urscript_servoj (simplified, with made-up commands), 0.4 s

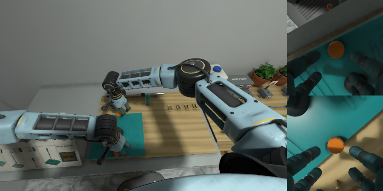R joints 81 5 -106 68 -92 71 -152, 493 14 111, 0 0 -100, 81 59 0, 40, tips 19 -28 131, 19 28 131, -19 29 131, -19 -29 131. L joints 81 28 -112 123 -112 73 152, 299 54 110, 0 0 -100, 62 79 0, 41, tips 19 28 131, 19 -29 131, -19 -29 131, -19 29 131. Torso joints 793. Base. Camera 127 -19 686, 59 -16 -79, -26 -97 0
right: servoj([1.4142, 0.0916, -1.8475, 1.1895, -1.6139, 1.2415, -2.6489])
right: rq_move(163)
right: set_thumb([0.019, -0.028, 0.131])
right: set_index([0.019, 0.028, 0.131])
right: set_middle([-0.019, 0.029, 0.131])
right: set_ring([-0.019, -0.029, 0.131])
left: servoj([1.4152, 0.4867, -1.9599, 2.1477, -1.9549, 1.2735, 2.6504])
left: rq_move(161)
left: set_thumb([0.019, 0.028, 0.131])
left: set_index([0.019, -0.029, 0.131])
left: set_middle([-0.019, -0.029, 0.131])
left: set_ring([-0.019, 0.029, 0.131])
set_torso([0.793])
set_base([0.000, 0.000, 0.0000])

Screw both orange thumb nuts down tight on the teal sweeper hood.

right: servoj([1.3722, 0.0703, -1.8652, 1.1402, -1.6323, 1.2069, -2.6650])
right: rq_move(190)
right: set_thumb([0.019, -0.023, 0.131])
right: set_index([0.019, 0.022, 0.131])
right: set_middle([-0.019, 0.024, 0.131])
right: set_ring([-0.019, -0.024, 0.131])
left: servoj([1.3723, 0.4741, -1.9886, 2.1057, -2.0057, 1.2427, 2.6457])
left: rq_move(194)
left: set_thumb([0.019, 0.020, 0.131])
left: set_index([0.019, -0.022, 0.131])
left: set_middle([-0.019, -0.022, 0.131])
left: set_ring([-0.019, 0.022, 0.131])
set_base([0.000, 0.000, -0.0004])
